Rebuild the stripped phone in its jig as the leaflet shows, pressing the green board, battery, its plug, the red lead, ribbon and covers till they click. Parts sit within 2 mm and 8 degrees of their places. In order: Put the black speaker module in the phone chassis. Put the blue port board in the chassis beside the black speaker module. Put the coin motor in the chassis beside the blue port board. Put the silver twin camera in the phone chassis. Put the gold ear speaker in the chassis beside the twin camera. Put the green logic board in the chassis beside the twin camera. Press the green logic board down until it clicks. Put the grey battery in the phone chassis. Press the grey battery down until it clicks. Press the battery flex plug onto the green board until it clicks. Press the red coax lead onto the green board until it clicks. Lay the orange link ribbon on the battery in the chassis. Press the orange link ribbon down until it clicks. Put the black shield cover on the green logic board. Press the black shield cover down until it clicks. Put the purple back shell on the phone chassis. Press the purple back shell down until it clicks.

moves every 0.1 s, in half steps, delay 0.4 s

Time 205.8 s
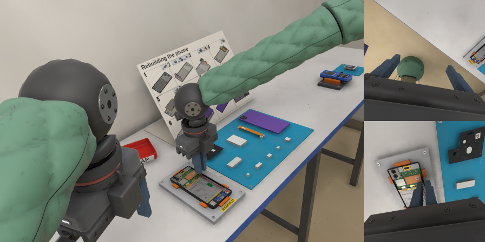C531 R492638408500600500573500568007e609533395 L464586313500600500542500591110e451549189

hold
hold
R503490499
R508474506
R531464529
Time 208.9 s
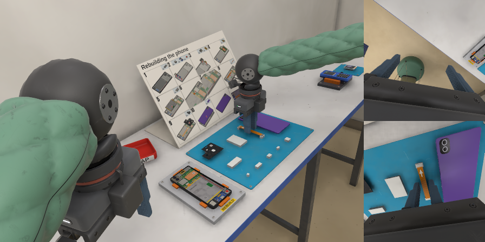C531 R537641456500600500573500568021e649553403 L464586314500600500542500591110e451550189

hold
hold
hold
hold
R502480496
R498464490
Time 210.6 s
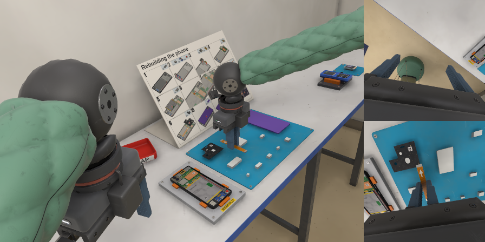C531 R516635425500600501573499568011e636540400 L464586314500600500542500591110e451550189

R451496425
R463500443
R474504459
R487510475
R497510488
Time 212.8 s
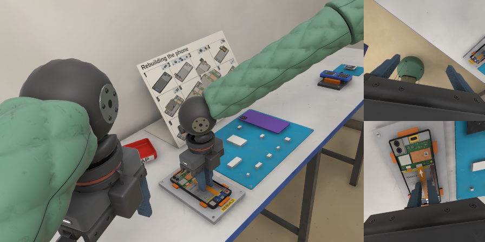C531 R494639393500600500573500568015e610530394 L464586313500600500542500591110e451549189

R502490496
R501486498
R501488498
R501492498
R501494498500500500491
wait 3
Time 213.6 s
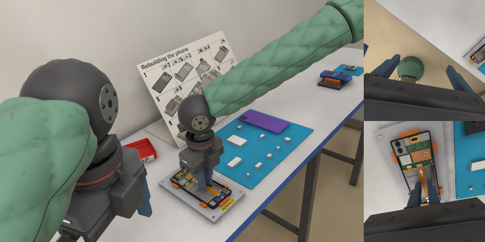C531 R494638393500600500573500568015e610529394 L464586313500600500542500591110e451549189

hold
R501502498
R501506498
R501510498
R502508496
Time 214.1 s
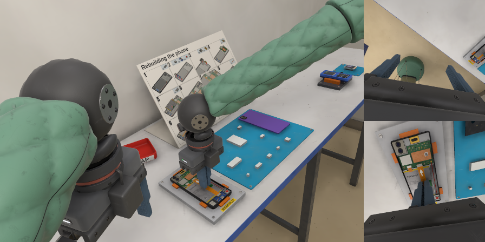C531 R494638393500600500573500568003e610529394 L464586314500600500542500591110e451549189

R503510497
R503514497
hold
hold
hold
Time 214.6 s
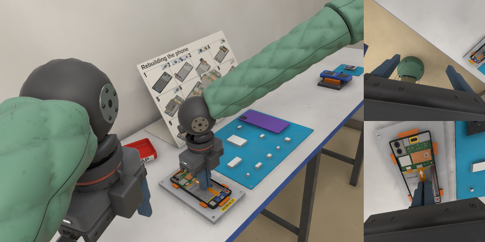C531 R494639393500600500573500568003e610530394 L464586313500600500542500591110e451549189

R503498497
R504484502
R507468525
R513458551
R521470583
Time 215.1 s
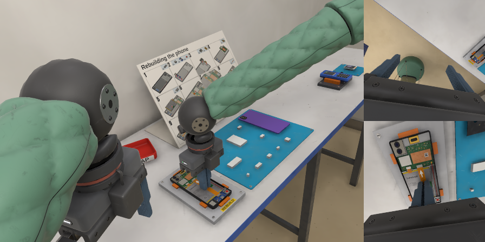C531 R494639393500600500573500568003e609530394 L464586313500600500542500591110e451550189

R525486606500500500540
R525496615500500500540
R521498604500500500540
R518498586502500501540
R515498567502500501540
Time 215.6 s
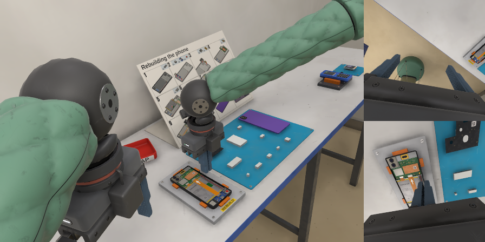C531 R497634406500600500573500568003e615531395 L464586313500600500542500591110e451549189

R512506549
R508516532
R505520515
R503514503
R503506497
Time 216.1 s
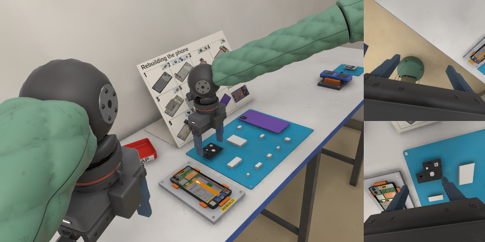C531 R501634430499600500573501568079e619538399 L464586313500600500542500591110e451550189

hold
R502496496
hold
hold
hold
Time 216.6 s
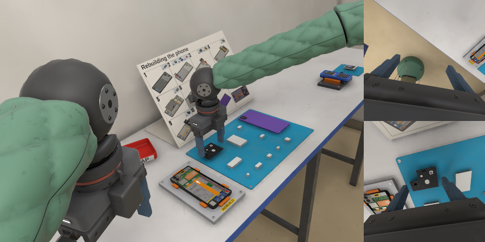C531 R502639433500600500573500568079e618540400 L464586314500600500542500591110e451550189

R502504496
R502512496
R502514496
R501510498
hold
hold
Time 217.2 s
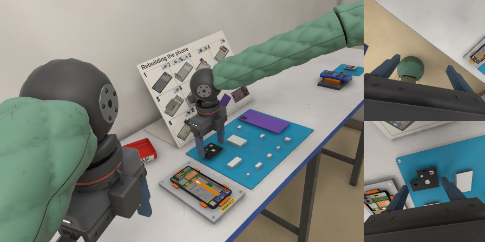C531 R502640433500600500573500568079e618540400 L464586314500600500542500591110e451550189

R502496496500500500487
hold
hold
hold
hold
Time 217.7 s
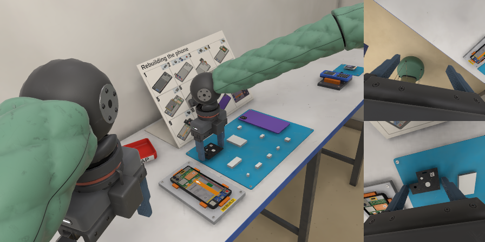C531 R502642433500600500573500568079e617541400 L464586314500600500542500591110e451550189

hold
R502480496
R499464493
R483456469
R464464441
R448478417
R440490405
R444496411
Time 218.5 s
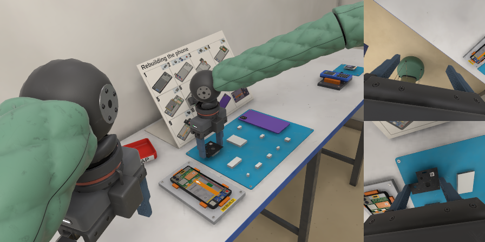C531 R501639433500600500573500568069e618540400 L464586314500600500542500591110e451550189

R454496424
R465498439
R474502454
R484508471
R493508486
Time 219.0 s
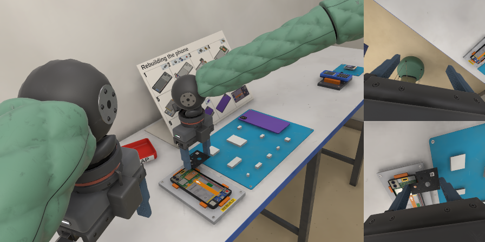C531 R489635414500600500573500568069e607534396 L464586313500600500542500591110e451550189

R500504496
hold
hold
hold
R502498496
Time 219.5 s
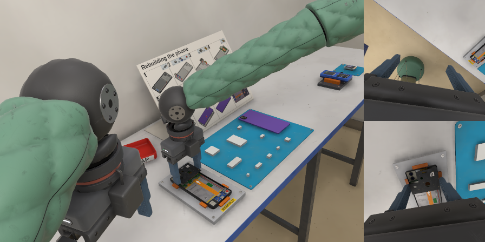C531 R483637404500600500573500568069e600532393 L464586314500600500542500591110e451549189

R502502496
R502504496
R501504498
hold
hold
hold
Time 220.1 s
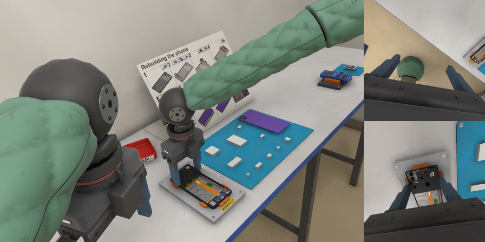C531 R483638404500600500573500568069e600532393 L464586313500600500542500591110e451549189

R503496497501502498504
hold
R501496498500500500500
hold
hold
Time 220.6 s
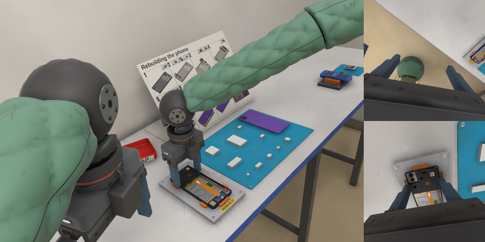C531 R483639404500600500573500568069e600533394 L464586314500600500542500591110e451549189

hold
R502492496
R501488498
R500488504
R499490508
R499494506
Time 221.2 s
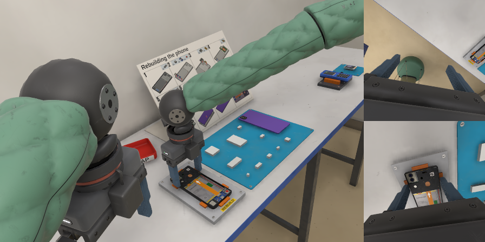C531 R483639404500600500574500568073e600533394 L464586314500600500542500591110e451549189

hold
R501496498502500501500
R502496496502500501460
R502496496500500500460
R501496498500500500460
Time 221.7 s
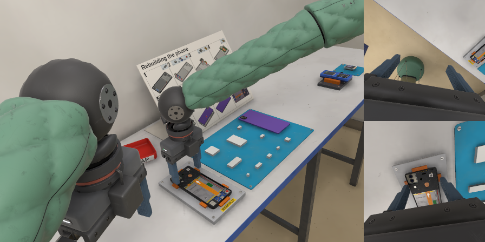C531 R482637405500600500574500568073e600533393 L464586314500600500542500591110e451549189

R501496498500500500460
R501496498500500500470
hold
hold
hold
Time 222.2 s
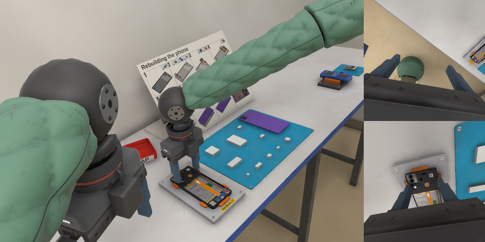C531 R482638405500600500574500568049e600532393 L464586313500600500542500591110e451549189

hold
hold
R502498496
R502504496
R503510499
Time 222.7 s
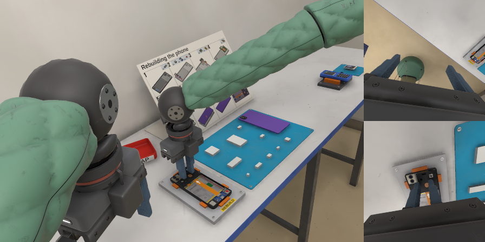C531 R482638405500600500574500568019e600533393 L464586314500600500542500591110e451549189

R503514499
R503514499
R501520498
R503524499
R503522499
hold
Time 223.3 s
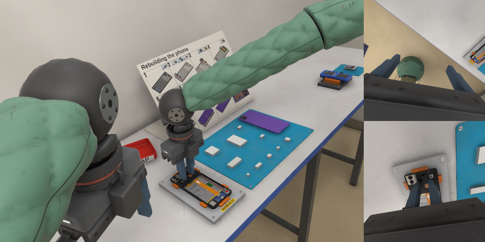C531 R482639405500600500573500568019e599533394 L464586313500600500542500591110e451549189

hold
hold
R503506499
R506490500
R522474516
R541460532
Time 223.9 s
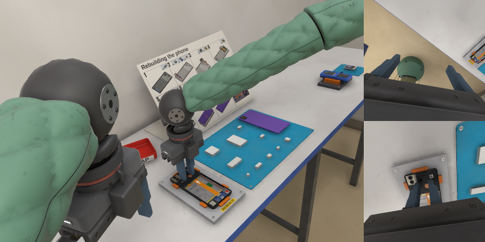C531 R482639405500600500573500568019e599534394 L464586313500600500542500591110e451550189

R568464555
R587480572502500501540
R595494584500500500540
R595498588501500498540
R593498587501500498540e563530516
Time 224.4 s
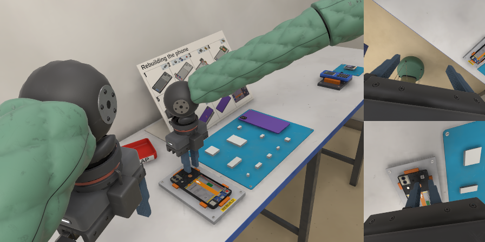C531 R487635410500600500573500568019e604533395 L464586314500600500542500591110e451550189

R596496586
R597494584
R595494584
R596496586
R595496584
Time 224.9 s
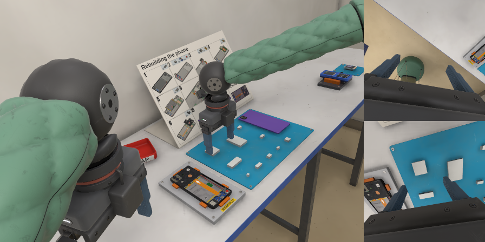C531 R511634433500600500573500568087e627539400 L464586314500600500542500591110e451550189

R588496579
R581496571
R568496559
R556498548
R540506534
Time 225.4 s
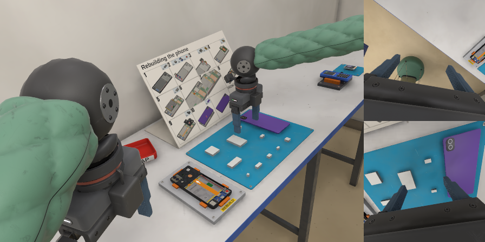C531 R535634455500600500573500568087e647549402 L464586314500600500542500591110e451550189

R529516523
R516520509
R506516501
hold
hold
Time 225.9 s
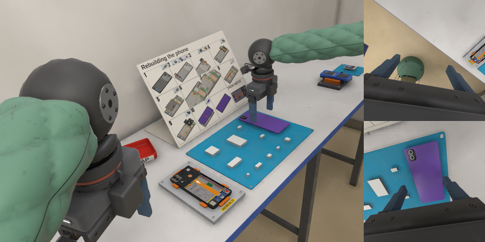C531 R549635469500600500573500568087e657557403 L464586313500600500542500591110e451550188

hold
hold
R503504497
R503512497
R502514496
R502508496
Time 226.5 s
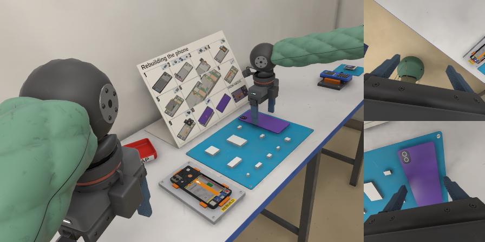C531 R551639470500600500573500568087e657559403 L464586313500600500542500591110e451550188

hold
R504498495
R503496497500500500487
R503496497
hold
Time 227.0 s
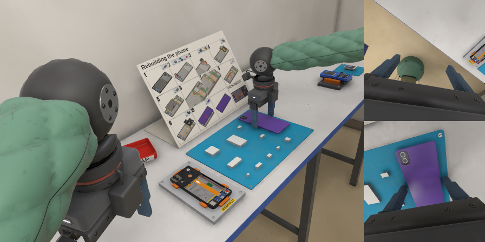C531 R550642470500600500573500568087e657560404 L464586314500600500542500591110e451550189

hold
hold
R502494496500500500497
hold
hold
R503496497
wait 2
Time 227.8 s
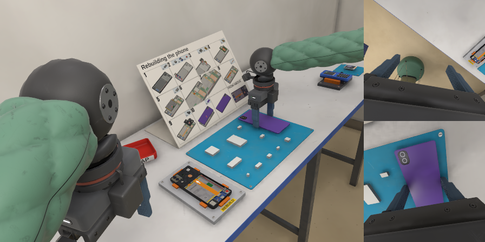C531 R550642469500600500573500568076e657560404 L464586314500600500542500591110e451550188

hold
R504494495
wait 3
R503480497
R501464494
R484456476
R466460453
R446472427
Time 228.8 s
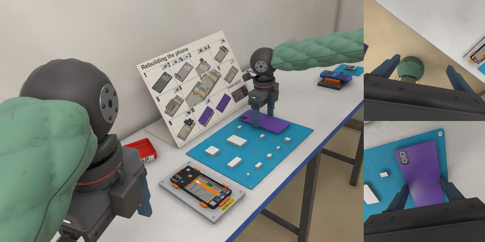C531 R551642469501600500573500568076e657560404 L464586314500600500542500591110e451550188

R431488408
R421494399
R421496399
R422496397
R422496397499500502500
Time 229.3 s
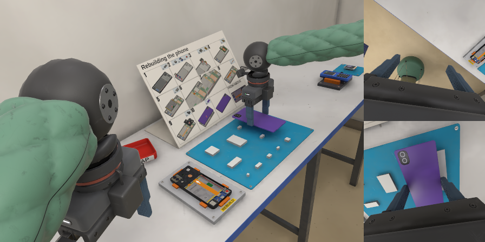C531 R542634459501600500573499568076e655555403 L464586313500600500542500591110e451550188

R421496399
R421494399
R421496399
R421496399
R428496409
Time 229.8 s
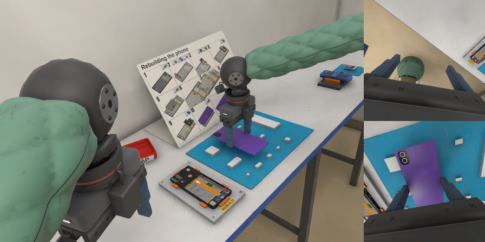C531 R522634433501600500574499568076e641544401 L464586314500600500542500591110e451550189

R436494416
R444496426
R452496438
R462502451
R473506462
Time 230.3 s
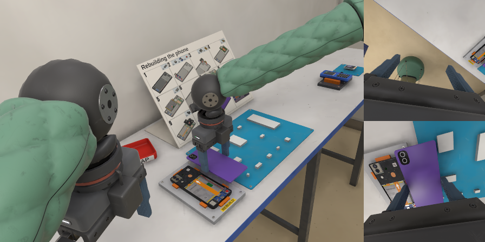C531 R501635409501600500574499568076e622534397 L464586313500600500542500591110e451550189

R487512479
R496510490
hold
R502498496
hold
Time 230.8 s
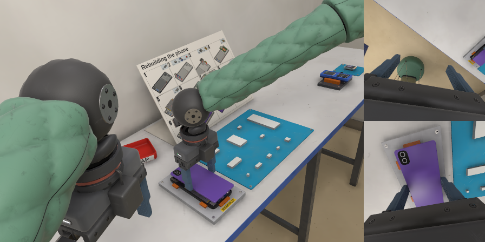C531 R491636396501600500573500568076e609530394 L464586313500600500542500591110e451550189

hold
R501496498
hold
R500496500
hold
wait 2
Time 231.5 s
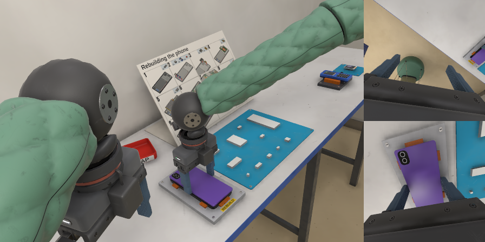C531 R490637395500600500573500568076e607530394 L464586313500600500542500591110e451550189

R501500498
R501502498
R501504498
R501504498
R501502498
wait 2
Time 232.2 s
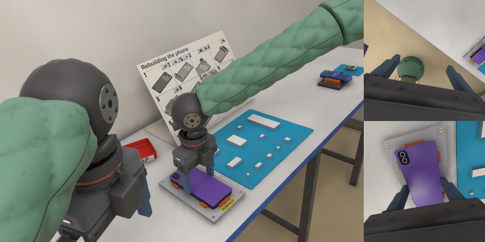C531 R490638396500600500573500568076e607531394 L464586313500600500542500591110e451550189

R501496498500500500507
hold
hold
R502496496
hold
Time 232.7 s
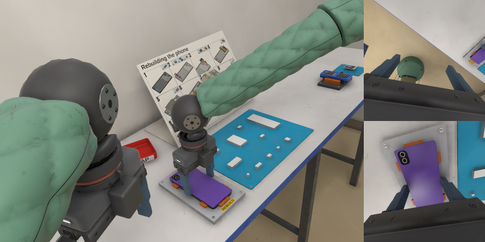C531 R490639396500600500573500568076e606531394 L464586314500600500542500591110e451550189

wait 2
R501490498
R501484498
R501484498
R502490496502500501500
R502494496
hold
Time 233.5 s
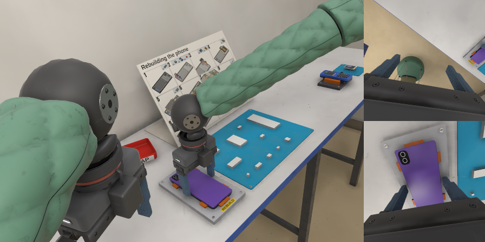C531 R490639396500600500573500568083e606531394 L464586314500600500542500591110e451550189

hold
R503496499500500500460
R503496499500500500460
R501496498500500500460
R502496496500500500460
R502496496500500500480
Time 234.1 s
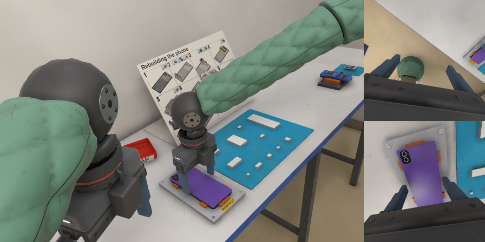C531 R490637396500600500573500568083e607530394 L464586314500600500542500591110e451550189

hold
hold
hold
hold
hold
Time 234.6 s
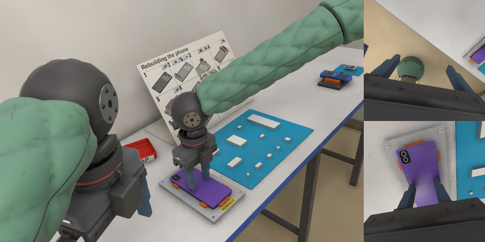C531 R490637396500600500573500568043e607530394 L464586314500600500542500591110e451550189

R501498498
R501504498
R501512498
R502514496
R502516496
R503522499
